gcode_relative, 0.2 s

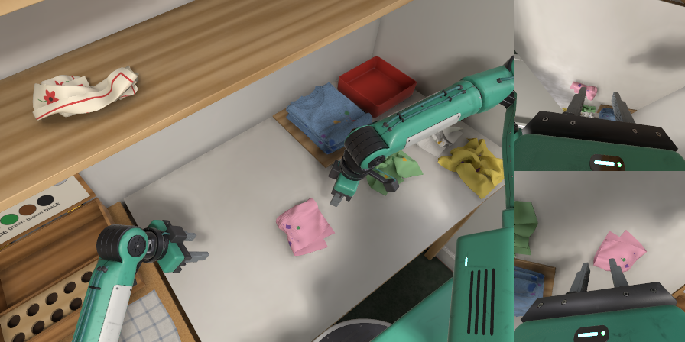R 462 -115 132, 12 12 -99, -55 83 3, 38. L 526 262 160, 2 -57 -82, 100 5 -1, 50. Base. Camera 134 279 938, 52 -26 -81, -53 -84 -7

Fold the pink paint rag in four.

T1 G91 G1 X-0.1 Y4.9 Z-11.0 A-0.6 B1.7 C-6.1 S38.0
